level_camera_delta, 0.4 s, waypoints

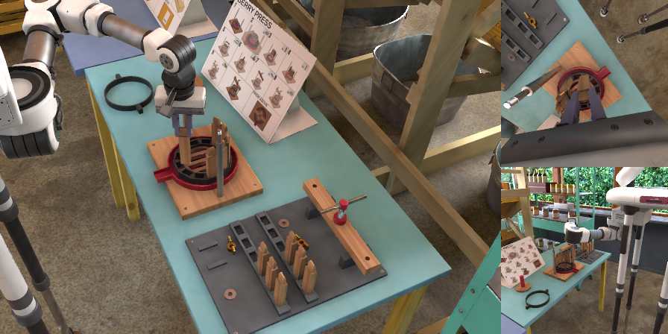R -137 926 989, 0 100 0, -100 0 3, 18. Base. Camera 1135, 2 73 69, 100 -3 0

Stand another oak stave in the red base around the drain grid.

R506530623500451500482
